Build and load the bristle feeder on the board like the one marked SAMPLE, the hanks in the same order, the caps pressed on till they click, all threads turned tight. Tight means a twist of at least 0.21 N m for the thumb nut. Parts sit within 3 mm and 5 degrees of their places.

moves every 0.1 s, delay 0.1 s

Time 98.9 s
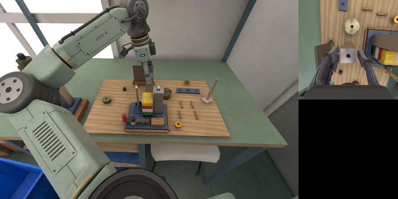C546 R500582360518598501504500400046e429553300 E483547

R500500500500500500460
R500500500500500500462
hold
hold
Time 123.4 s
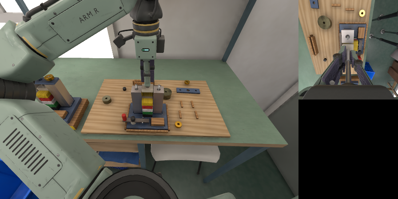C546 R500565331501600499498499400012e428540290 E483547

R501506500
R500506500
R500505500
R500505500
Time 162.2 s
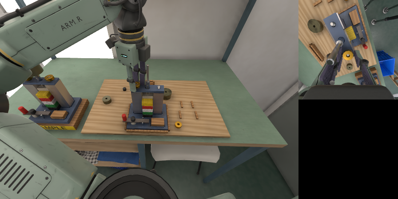C546 R490568331500600501476501403033e424534276 E483547

R500499500500445499500e499501500
R501500500500444499500e499503502
R500501500500446500500e501498499
R500500501500448500490e501497498
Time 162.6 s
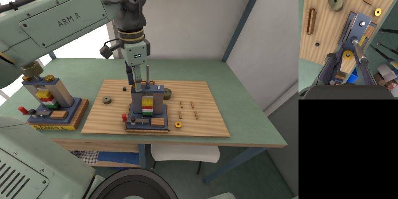C546 R490568331500600501555500417033e424533275 E483547

R500500501500463500500
R500500500500484500500e499504503
R500500499500515500500
R500500499500542500500
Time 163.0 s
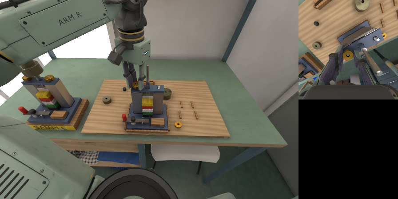C546 R490568332500600501584501446027e423536277 E483547

R500500499500554500500e496525520
R500500500500556500500e499509507
R500500500500556500500e500500500
R500500500500555500500e500502501
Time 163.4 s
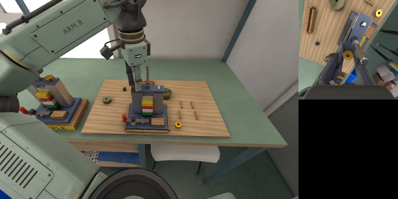C546 R490568332500600501520501402026e422542282 E483547

R500500500500555500500e500503503
R500500500500551501500e500499499
R500500500500532500500e500496497
R500500500500512500500
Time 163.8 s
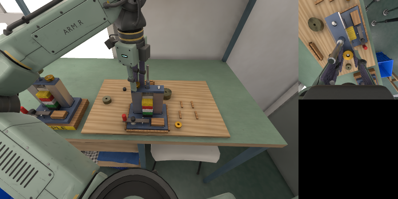C546 R490568332500600501447500415026e422542282 E483547

hold
hold
R500500500500504500507
hold
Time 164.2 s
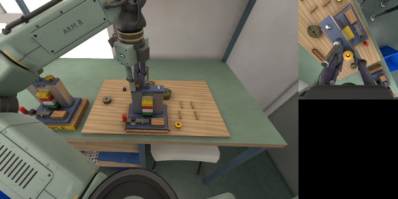C546 R490569331500600500442501419026e422542282 E483547

R500500500500482500500e501489491
R500500500500458500500
R500499499500446500500
R501499500500445499500e504482485
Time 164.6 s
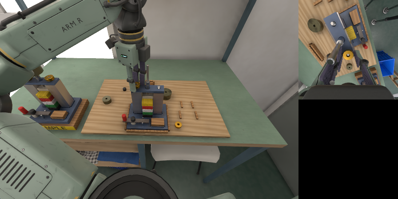C546 R490569332500600500475500403033e423535277 E483547

R501500500500444499500e502493494
R500500501500445500500e499503502
R500500501500444500500e499503502
R500500500500447500490e501497498
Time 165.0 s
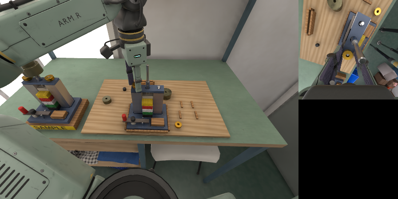C546 R490568332500600501555500417033e424534276 E483547

R500500500500464500500e500498498
R500500500500484500500
R500500500500515500500
R500500500500542500500
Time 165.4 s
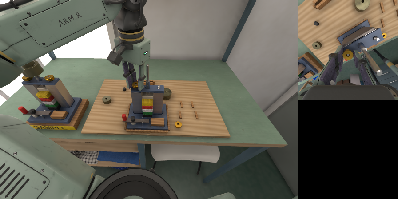C546 R490568332500600501584501445027e423535277 E483547

R500500500500553500500e495528522
R500500500500556500500e498514510
R500500500500556500500e499505503
R500500500500556500500e500499499
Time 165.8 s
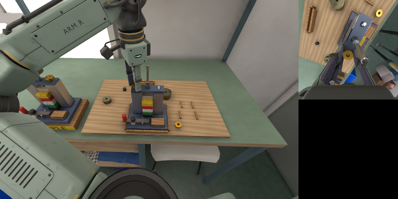C546 R490568332500600501521501402026e422542282 E483547

R500500500500556500500e500499499
R500500500500553500510e500497497
R500500500500537500507e500498498
hold
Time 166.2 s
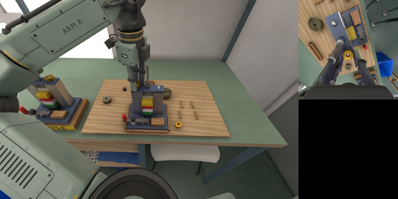C546 R490568332501600500445501416028e422541281 E483547

R500500500500484500500
R500500500500459500500e504476481
R501500499500447500500
R501500500500444500500e503486489
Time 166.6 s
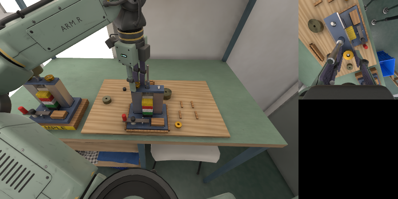C546 R490568332500600501476501403033e424533275 E483547

R500500500500445500500e500499499
R500500501500444499500e499502501
R500500500500445499500e499503502
R500500500500447500490e500501501
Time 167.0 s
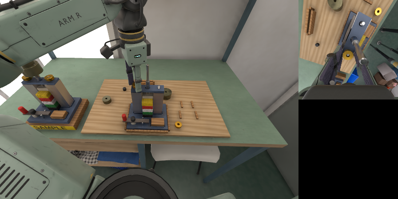C546 R490568332500600501555500417033e424534275 E483547

R500500501500463500500
R500500501500485500500
R500500500500516500500
R500500499500542500500
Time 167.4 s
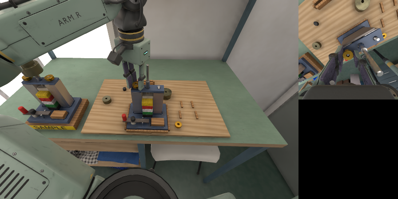C546 R490569332500600501584500445026e423534276 E483547

R500500499500553500500e495527521
R500500499500556500500e498515512
R500500500500556500500e499504503
R500500500500556500500e500500500
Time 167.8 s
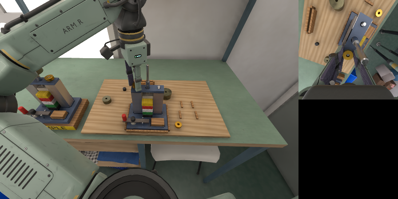C546 R490569332500600501520500402026e422542282 E483547

R500500500500555500500e500502501
R500500500501552501507e500502501
R500500500501536500500e500502502
R500500500500515500500e500496497
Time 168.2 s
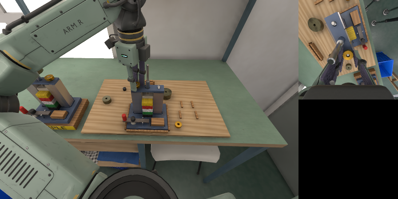C546 R490568331500600501445501416029e422542282 E483547

R500500500500485500500e502483487
R500500500500458500500
R500500499500446499500
R500500500500444499500e503488490
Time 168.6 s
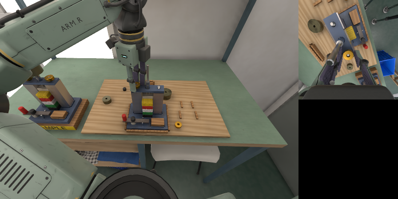C546 R490569332500600501475501403033e423534276 E483547

R500500500500444500500e500500500
R500500501500445500500e500502503
R500500500500444499500e501498499
R500499500500447499490e501497498
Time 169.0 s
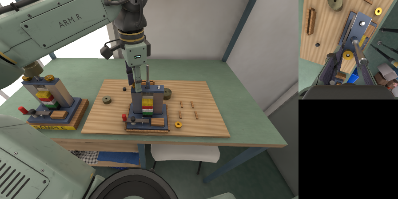C546 R490569332500600501556501417033e424533275 E483547

R500500500500464500500
R500500501500485500500e499504504
R500500500500515500500
R500500500500542500500
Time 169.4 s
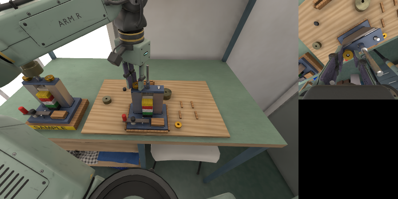C546 R490569332500600501583501445027e423536277 E483547

R500500500500553500500e497524519
R500500500500555500500e499508506
R500500500500556500500e500500500
R500500500500555500500e500502501
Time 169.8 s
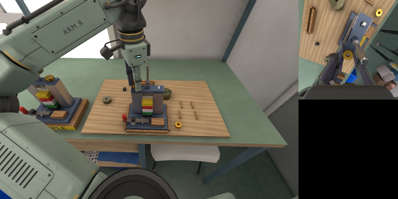C546 R490569332500600501520501402026e422542282 E483547

R500500500500555501500e500500500
R500500500500552501510e500497498
R500500500500537500507
R500500500500516500500e500502501
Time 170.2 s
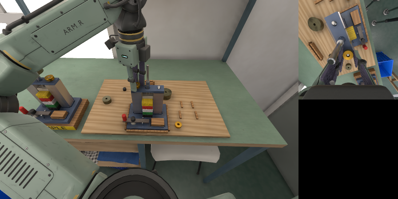C546 R490569332500600501446501416029e422543282 E483547

R500500500500485500500
R500499499500458500500e503475480
R501499499500446500500
R501500500500445499500e503484487
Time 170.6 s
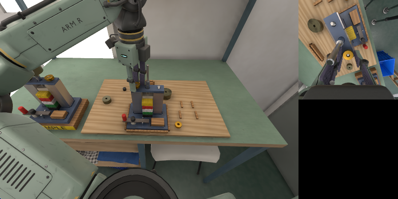C546 R490569331500600501475501403033e423534276 E483547

R500501501500444499500e501497497
R500500501500445499500e499504502
R500500500500445500500e500502502
R500500500500448500490e501497498
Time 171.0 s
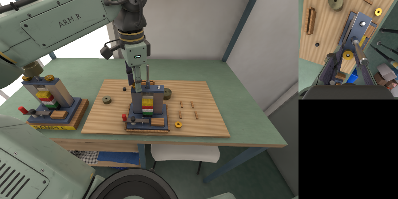C546 R490569332501600501556500417033e424534275 E483547

R500500500500464500500e501498499
hold
R500500500500516500500
R501500500500542500500
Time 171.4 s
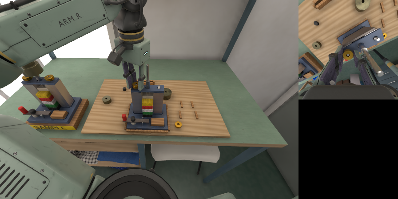C546 R490569332500600501583501445027e423535277 E483547

R501500500500553500500e496527522
R500500500500556500500e498513510
R500500499500557500500e499505503
R500500499500556500500e500500499
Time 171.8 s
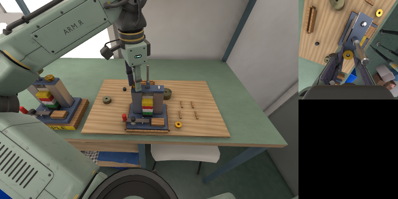C546 R490569332500600501520501402026e422543282 E483547

R500500499500555500500e501498499
R500500499500551500500e500496497
R500500499500533500500e501495497
hold
